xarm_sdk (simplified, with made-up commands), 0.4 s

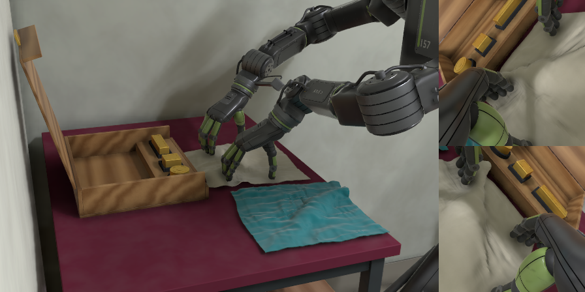R 467 -291 18, 2 1 -100, 93 36 2, 80, tips 15 -1 125, 21 94 125, 4 95 125, -12 95 122, -27 94 107. L 457 -122 17, 1 -1 -100, -95 31 -2, 80, tips 15 1 124, 21 -94 125, 4 -95 125, -12 -95 122, -28 -96 107. Base. Camera 832 965 546, -25 -89 -37, -96 26 1
right.set_servo_cartesian([467.3, -291.3, 18.2, 179.0, -0.1, 110.9])
right.set_gripper_position(709)
right.move_thumb(14.7, -0.9, 124.6)
right.move_index(20.8, 93.8, 125.5)
right.move_middle(3.8, 94.6, 125.4)
right.move_ring(-12.5, 95.0, 121.8)
right.move_little(-27.4, 94.3, 107.3)
left.set_servo_cartesian([456.6, -122.3, 16.7, -179.1, -0.2, -107.9])
left.set_gripper_position(709)
left.move_thumb(15.0, 0.6, 124.2)
left.move_index(21.0, -94.3, 125.4)
left.move_middle(4.1, -94.7, 125.4)
left.move_ring(-12.4, -95.4, 121.7)
left.move_little(-27.6, -95.9, 106.6)
base.move(0.0, 0.0, 0.0)

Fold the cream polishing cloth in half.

right.set_servo_cartesian([466.6, -291.6, 10.6, 179.0, 0.0, 110.9])
right.set_gripper_position(704)
right.move_thumb(14.9, -0.3, 124.5)
right.move_index(20.9, 94.0, 126.0)
right.move_middle(3.7, 94.4, 125.3)
right.move_ring(-12.5, 95.2, 121.9)
right.move_little(-27.6, 95.9, 107.1)
left.set_servo_cartesian([458.5, -121.6, 11.8, -179.0, -0.2, -107.9])
left.set_gripper_position(713)
left.move_thumb(15.2, 1.1, 124.6)
left.move_index(20.9, -94.2, 125.1)
left.move_middle(4.1, -95.0, 125.4)
left.move_ring(-12.5, -94.8, 121.7)
left.move_little(-27.2, -96.1, 107.1)
base.move(-0.1, -0.2, 0.0)
